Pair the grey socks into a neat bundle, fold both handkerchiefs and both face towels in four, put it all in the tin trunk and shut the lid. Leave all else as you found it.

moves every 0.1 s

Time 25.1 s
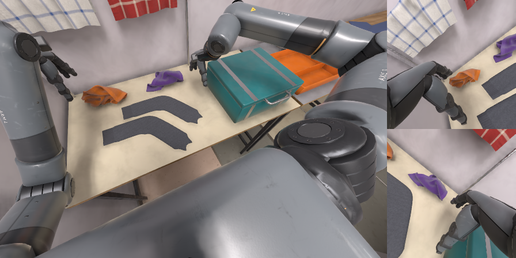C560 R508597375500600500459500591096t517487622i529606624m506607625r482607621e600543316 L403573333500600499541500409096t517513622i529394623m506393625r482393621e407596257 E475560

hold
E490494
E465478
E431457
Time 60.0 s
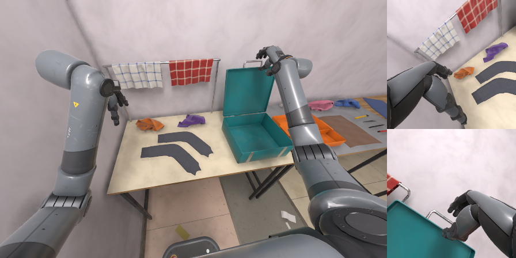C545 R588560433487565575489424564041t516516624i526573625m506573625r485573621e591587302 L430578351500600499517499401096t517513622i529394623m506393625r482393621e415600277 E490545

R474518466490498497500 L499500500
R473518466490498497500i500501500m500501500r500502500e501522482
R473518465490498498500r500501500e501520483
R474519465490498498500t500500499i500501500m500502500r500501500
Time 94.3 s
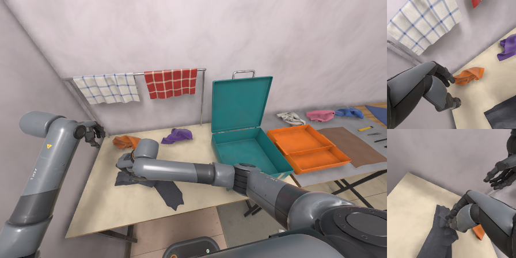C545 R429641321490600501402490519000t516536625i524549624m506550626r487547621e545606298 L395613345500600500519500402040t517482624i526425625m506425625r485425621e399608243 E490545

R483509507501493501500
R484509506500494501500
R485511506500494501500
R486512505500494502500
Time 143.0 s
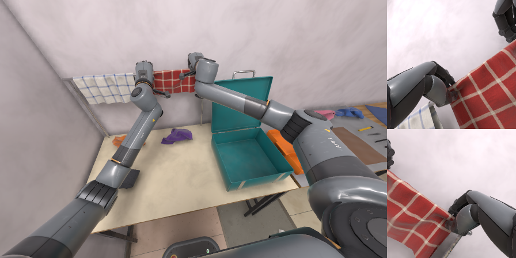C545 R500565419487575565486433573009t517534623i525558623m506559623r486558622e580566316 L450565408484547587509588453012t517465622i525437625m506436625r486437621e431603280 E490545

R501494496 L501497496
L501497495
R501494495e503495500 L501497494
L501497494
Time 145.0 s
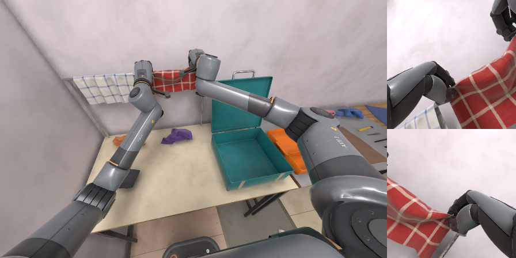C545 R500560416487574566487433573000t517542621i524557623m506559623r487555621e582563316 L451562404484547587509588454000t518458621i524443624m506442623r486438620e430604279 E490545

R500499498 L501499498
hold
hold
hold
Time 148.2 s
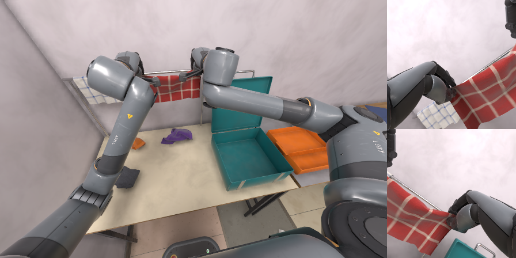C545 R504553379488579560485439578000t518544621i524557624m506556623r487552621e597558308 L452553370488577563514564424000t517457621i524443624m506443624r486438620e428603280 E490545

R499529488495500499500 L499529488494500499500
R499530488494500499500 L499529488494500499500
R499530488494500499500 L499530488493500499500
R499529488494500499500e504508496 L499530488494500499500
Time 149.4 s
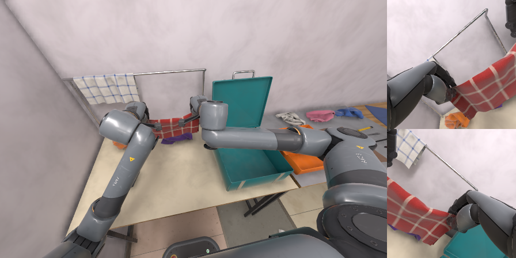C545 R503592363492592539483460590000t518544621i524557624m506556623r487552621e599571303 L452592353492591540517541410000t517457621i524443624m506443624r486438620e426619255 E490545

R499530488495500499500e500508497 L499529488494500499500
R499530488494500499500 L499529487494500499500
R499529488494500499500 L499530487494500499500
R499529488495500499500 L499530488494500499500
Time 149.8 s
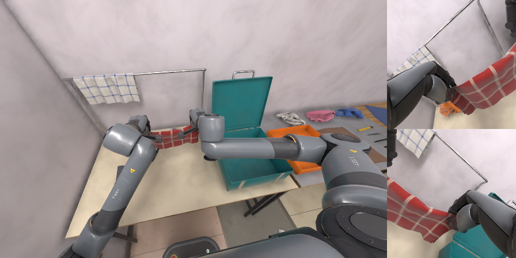C545 R503603358494594532483467593000t518544621i524558624m506556623r487552621e599575302 L451603348493594533517534408000t517457621i524443624m506443624r486438620e426622246 E490545

R499530487495500499500 L499530488494500499500
R499528488495500499500 L499528488494500499500e497503481
R499523491496500499500 L499522490495500499500e497502486
R499516493497500499500 L500516493497500499500e498501490
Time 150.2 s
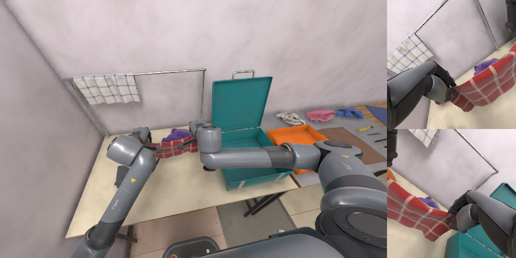C545 R502616352495597525482474595000t518544621i524558624m506556623r487552621e599580300 L451616342495597524518525405000t517457621i524443624m506443624r486438620e425624238 E490545

R500514494497500499500 L500513495497500499500
R500513495497500500500 L500513495497500499500
R499512495497500500500e500501500 L499513495497500500500
R499512494497500500500 L499513494497500500500
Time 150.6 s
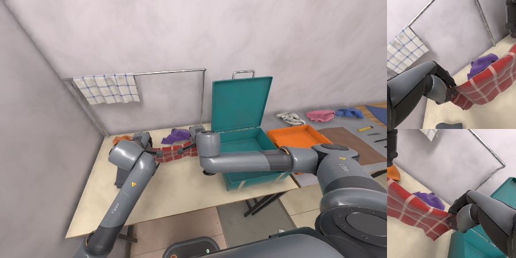C545 R502622349496598521482479596000t518544621i524558624m506556623r487552621e598582299 L451622340496598520518521404000t517457621i524443624m506443624r486438620e425624235 E490545

R500512494497500499500 L499513494497500499500
R500512495497500499500 L500511495498500499500
R500508497 L500507497
L500503499499500500500
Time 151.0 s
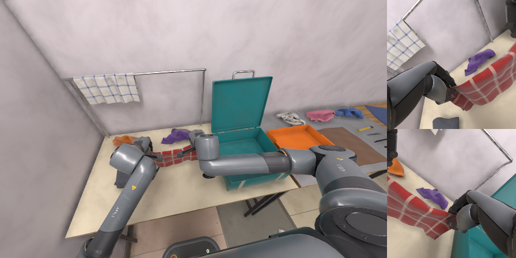C545 R502627347497598517482482597000t518544621i524558624m506556623r487552621e598583299 L451627338497598517518518403000t517457621i524443624m506443624r486438620e425624232 E490545

L500500500
L500499500
hold
hold
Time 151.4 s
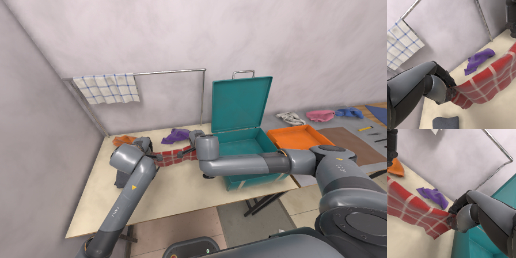C545 R502627347497598517482483597000t518544621i524558624m506556623r487552621e598583299 L451627337497599517518517403000t517457621i524443624m506443624r486438620e425624232 E490545

hold
hold
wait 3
R503514498 L500514498
R506526495 L501527495
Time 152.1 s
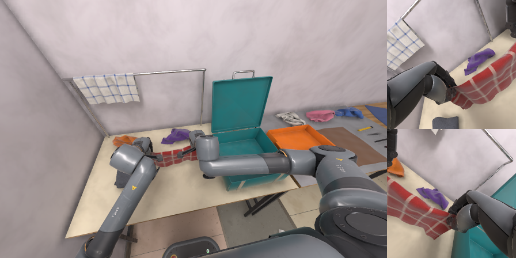C545 R502629347497598517482483597000t518544621i524558624m506556623r487552621e598584298 L451629337497599517518517403000t517457621i524443624m506443624r486438620e425624230 E490545

R506526491 L502527491
R503519488 L503519488
R502516486 L502516486
R502515487 L502515486
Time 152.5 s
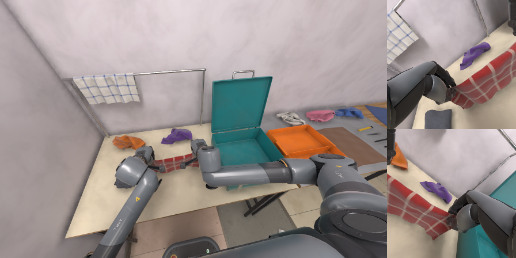C545 R504638343497598517482482597000t518544621i524558624m506556623r487552621e599588294 L451639333497599517518517403000t517457621i524443624m506443624r486438620e425624222 E490545

R502516486e503503495 L503516486
R503515487e503503494 L503515487
R503514487e503505493 L502514487
R503513486 L502513486
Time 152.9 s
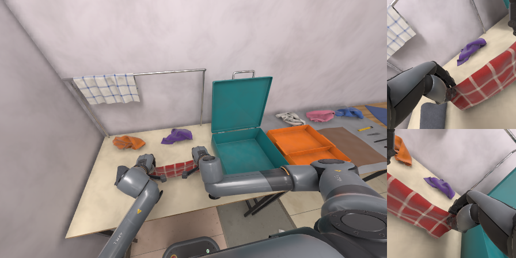C545 R505645337497598517482482597000t518544621i524558624m506556623r487552621e601590291 L453645327497599517518517403000t517457621i524443624m506443624r486438620e426624214 E490545

R502512485 L503513485
R502512485 L503512486
R503512486 L503512486e498496484
R503513486 L503513486e498495484
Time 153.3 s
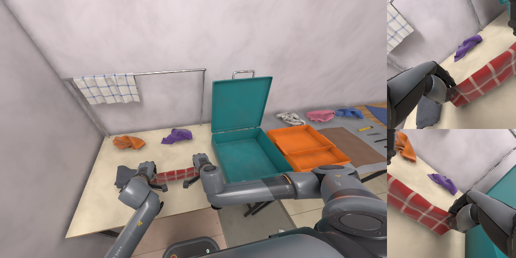C545 R506650330497598517482482597000t518544621i524558624m506556623r487552621e602593288 L454650321497599517518517403000t517457621i524443624m506443624r486438620e426622207 E490545

R503513486 L502513486e500495484
R503513485 L502512486e501495484
R503511484 L503512483e501494483
R503511482 L504511482e501493481
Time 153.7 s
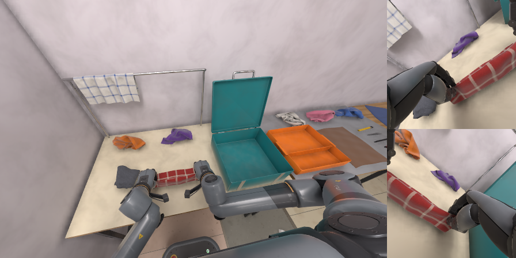C545 R508656324497598517482482597000t518544621i524558624m506556623r487552621e602595284 L455656314497599517518517403000t517457621i524443624m506443624r486438620e426620200 E490545

R503510481 L504510481e501493481
R504510481 L503510481e502492481
R504510481 L503511481e502492482
R504510482 L503511482e502492483
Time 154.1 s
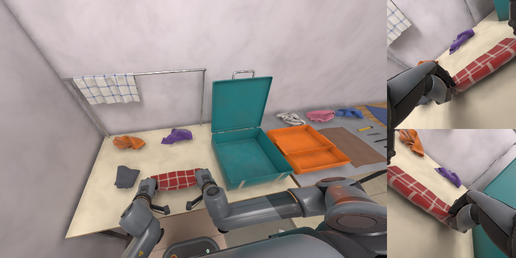C545 R509660316497598517482482597000t518544621i524558624m506556623r487552621e604597281 L457660306497599517518517403000t517457621i524443624m506443624r486438620e427616192 E490545

R503509484499500500500 L503508484e501493486
R503506486498500500500 L503505486499500500500e501493489
R503504487 L503504487498500500500e501494490
R502504487498500499500 L502504487498500500500e501494491
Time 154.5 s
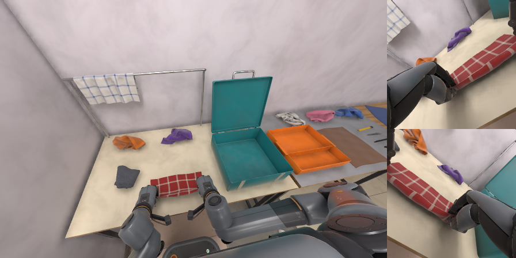C545 R510663309497599516482484597000t518544621i524558624m506556623r487552621e605598278 L458663299497599516518516403000t517457621i524443624m506443624r486438620e427613186 E490545

R502504487 L502505487e500494491
R502504487499500500500 L503504487499500500500
R502503490499500500500 L502503490
R501502493 L501502493
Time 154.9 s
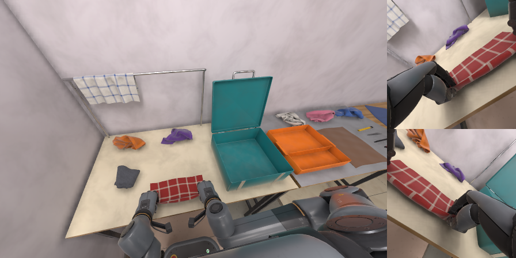C545 R511664304497599514482486597000t518544621i524558624m506556623r487552621e605599276 L459664295497599514518514403000t517457621i524443624m506443624r486438620e428611183 E490545

R501501494 L501501494
R501501495 L501501495
hold
L500500499
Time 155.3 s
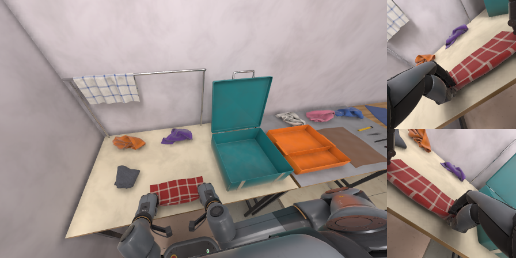C545 R512665302497599513482486597000t518544621i524558624m506556623r487552621e605599275 L459665292497599514518514403000t517457621i524443624m506443624r486438620e428610181 E490545

R500500500
hold
R500500500501500500500
R501500499507500501500 L500500499506499501500
R501500497512500503500 L500500497513499502500
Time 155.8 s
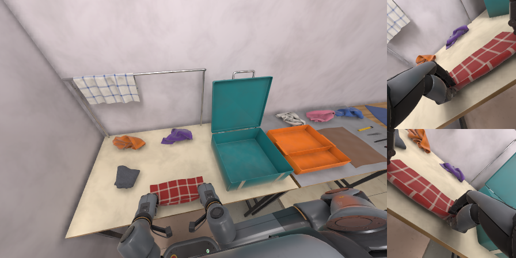C545 R512665302497598518482482597000t518544621i524558624m506556623r487552621e605600273 L459665292496598517519518403000t517457621i524443624m506443624r486438620e429609179 E490545

R501500495515500503500e499505494 L500500495516500503500
R501500495516500503500 L501500495516501503500e506489485
R500500496516500503500 L501501496515501503500e500491491
R500501497515500503500 L501502496515500503500e490494497
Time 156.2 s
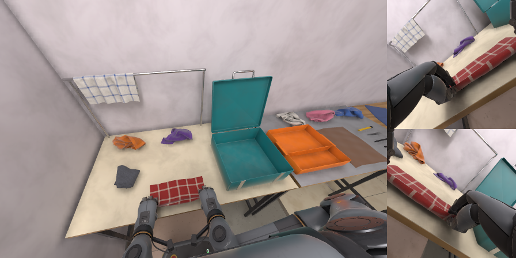C545 R512664301493591540483460590000t518544621i524558624m506556623r487552621e604602271 L459664291492592539517540410000t517457621i524443624m506443624r486438620e431604173 E490545

R500501496515500503500 L501502496516500503500e480497504
R501501496516500503500 L501501497516500503500
R501501496516500503500 L501500497516501502500
R501501497514500503500 L501500497515501502500
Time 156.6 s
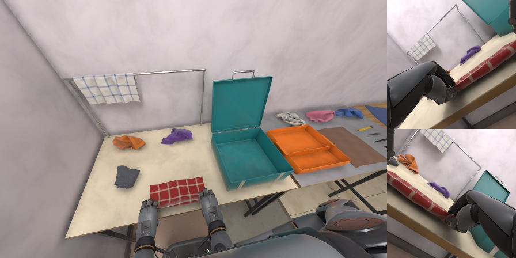C545 R512664300489581557485442580000t518544621i524558624m506556623r487552621e602606269 L459665290488582557515558420000t517457621i524443624m506443624r486438620e422604177 E490545

R500501498509500502500 L501500499509500501500
hold
L500500500
L500500500500500500500
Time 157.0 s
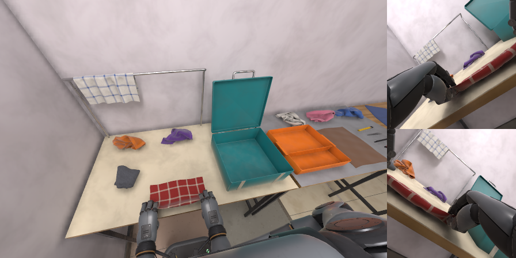C545 R512664300487574566487433573000t518544621i524557624m506556623r487552621e600607268 L460664290488575565514567427000t517457621i524443624m506443624r486438620e420604179 E490545

hold
R500500501
Rt500505498m500499500 Lt501495498
Rt500503499i500496499r500501500 Lt501496499i500505499
L500499499t501497499i500504499m500502499
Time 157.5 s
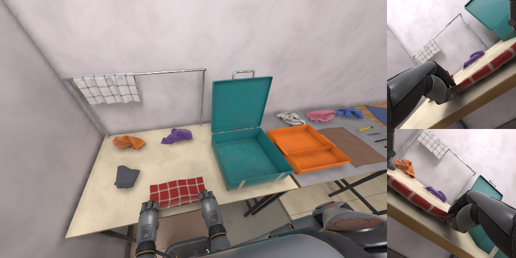C545 R512664300487574566486433573000t517544621i524557624m506556623r487552621e600607268 L460664290488574566514567427000t517457621i524443624m506443624r486438620e420605179 E490545

R500499499t501500500i500497499m500501500r500502500 Lt501499500i500503499m500501499r500501500
Rt500494501i500501500m500503501r499506500 Lt500505501i500499500m500498500
Rt499490502i500503501m500504501r499508500 Lt500509502i500497501m500497501
Rt499491502 Lt500509502i500496501m500497501
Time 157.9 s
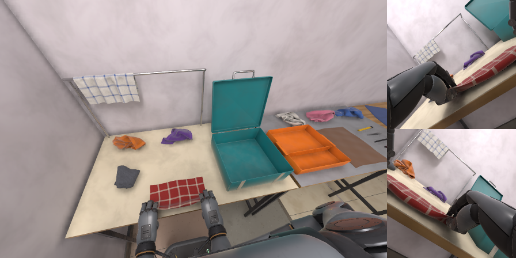C545 R512664300487574566486433573004t517538622i525558624m506559624r486558620e600607268 L460664290488574566514567427003t517462623i524442624m506441624r486439620e420604178 E490545

hold
Rt500496500i500502500m500502500r500503500 Lt500503500i500498500m500498500r500499501
R500499499i500502500m500502500 L500499499t500502500i500498500m500498500
hold
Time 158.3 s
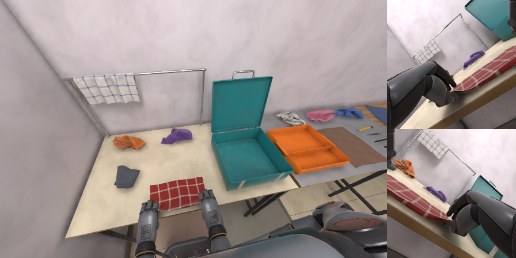C545 R512664300487574566486433573013t517532623i525561625m506561624r486562620e600607268 L460664290488575566514567427013t517468624i525439625m506439625r486438621e420604178 E490545

hold
Rt500498500i500502500m500502500r500502500 Lt500502500i500498500m500498500r500498500
hold
Lt500502500
Rm500501500
R500500499 L500499499
R501500497 L501499497
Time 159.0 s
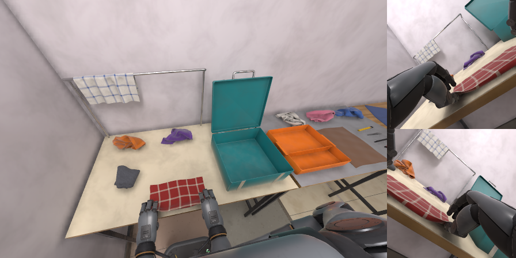C545 R512664299487574566486433573018t516530623i525564625m506564625r486564621e600607268 L460664289488574566514567427018t517470624i525436625m506436625r486436621e420604178 E490545

R501499494 L501500494
R502499492 L501500492
R502499492 L502499492
R501499492 L502499493
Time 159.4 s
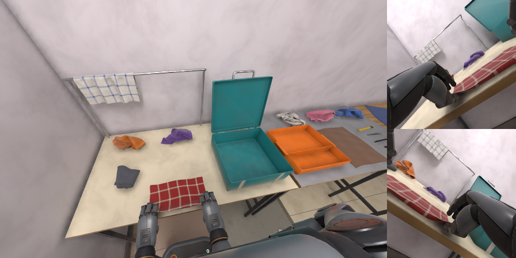C545 R513663297487574566486433573018t516530623i525564625m506564625r486564621e601607266 L460664286488575566514567427018t517471624i525436625m506436625r486436621e419603177 E490545

R501500493 L502499493
R501500493 L501500493
R501499493499500500500t500499500i500501499 L501499493t500501500i500499500m500499500r500499500
R501494494497500499500 L501495494497500500500
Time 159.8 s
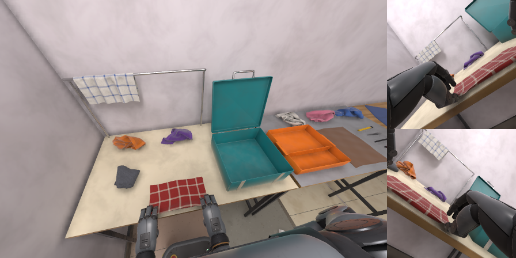C545 R513663293487575565486433573018t516530623i525564625m506564625r486564621e601608265 L461663284488574566514567427018t517471624i525436625m506436625r486436621e419601176 E490545

R501489496494500499500t500499500i500502500m500501500r500501500 L501490495494500499500t500501500i500499500m500499500r500499500
R501487496493500499500e507492503 L501487496493500499500m500499500
R501487496492500498500t500499500m500502500r500502500 L501487496492500499500t500501500i500499500m500499500r500499500
R501488497492500498500 L501487497492500499500e512488484
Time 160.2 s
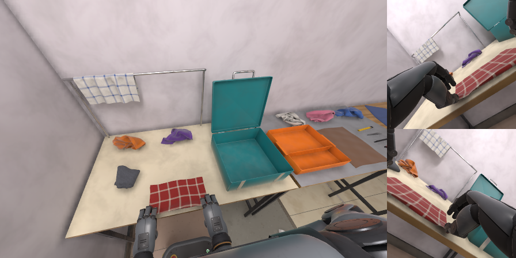C545 R514659291489580559485440579020t516529623i525565625m506565625r486565621e604605265 L461659282488580559515560421020t517471624i525435625m506435625r486435621e421597171 E490545

R501488497493500499500 L501488497493500498500t500501500
R500492497496500499500 L501493498496500499500
L500498499
R499500500500500500500
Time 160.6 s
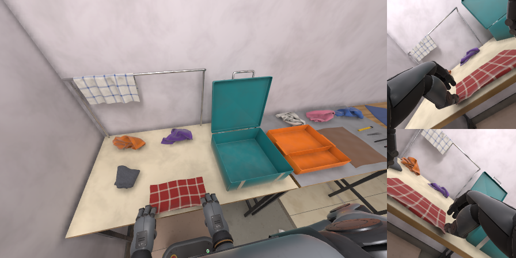C545 R514655290490585552484447583022t516528623i525566625m506566625r486567621e606603265 L461656280490585552516553417022t517472624i525434625m506434625r486434621e424594167 E490545

L499500500
R500500502499499500500t501499500i500501500 L499499502499500500500i500499500m500499500r500499500
R499498508494499498500 L498497512494501499500
R498495514489498497500 L496495523489502499500t500501500e526513501
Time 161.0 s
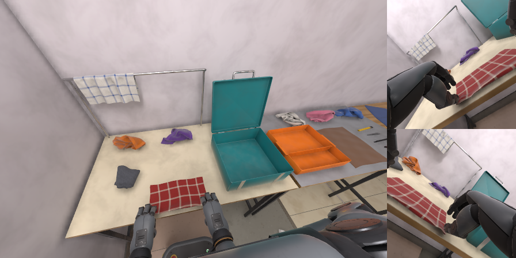C545 R514655291491587549483450585023t517527623i525566625m506566625r486567621e607602266 L461655282490587549516550415022t517472624i525434625m506434625r486433621e427594167 E490545

R496493517486497496500 L495493529487502499500e529520507
R496493517485497496500t500499500i500501500m500501500r500501500 L495492531487502499500m500499500
R496493516485498496500 L496493530487503498500
R495493516486498496500 L496494529487503498500t500501500i500499500r500499500
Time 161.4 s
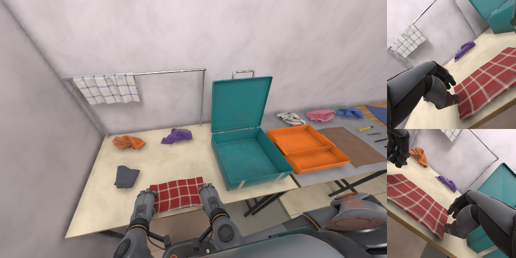C545 R512653298494596529477471593024t517526623i525567625m506567625r486567621e608597271 L459652295494594532513533406024t517473624i525433625m506433625r486433621e433605174 E490545

R495493516486497496500e499489519 L496494528486503499500
R496494517485497496500t500499500m500501500r500501500e498487521 L497494528486503499500m500499500
R496494517485497496500 L497494529486503499500
R496494517486497496500i500501500 L496494530486503498500t500501500i500499500r500499499
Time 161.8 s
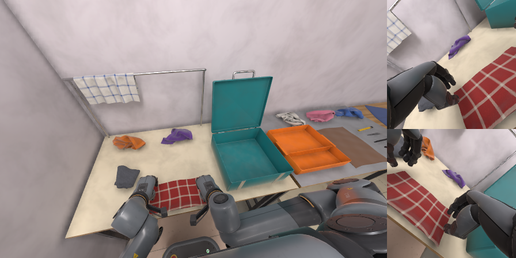C545 R511650304500600507472493596025t517526623i525567625m506568625r486568621e608593279 L457650306497599513509513401025t516474624i525432625m506432625r486432621e428618193 E490545

R496494516486497495500 L496493530486503498500
R496494516485497495500m500501500r500501500 L496494529487503499500r500499500
R495495516485498496500 L496494529487503499500
R496495516485498496500t500499500i500501500 L496494529486503498500t500501500i500499500m500499500r500499500
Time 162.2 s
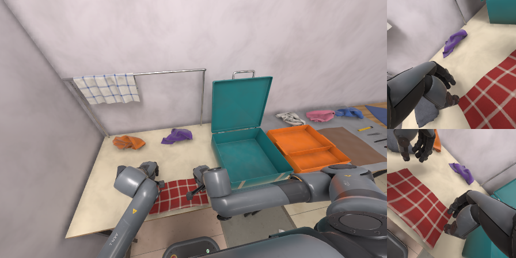C545 R509648311506599486469516594027t517526623i525568625m506569625r485569621e605588288 L456648318499600493505493400026t516475624i525432625m506432625r485431621e428625217 E490545

R496495516485497496500 L496493530486502498500
R496495515487497496500 L496494528488502499500
R497496509492499498500e493492513 L497496517493502499500
R499498503497500499500 L499498505
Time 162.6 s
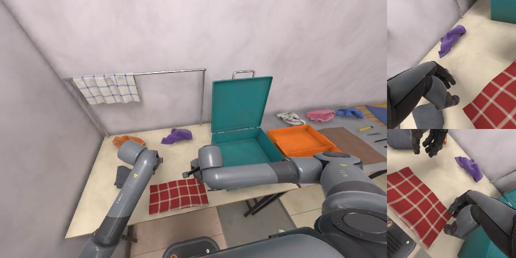C545 R508646315512594469467533588028t517525623i526569625m506569625r485569621e601585295 L454646328500597476501476403028t516475624i526431625m506431625r485431621e429625236 E490545

hold
hold
hold
hold
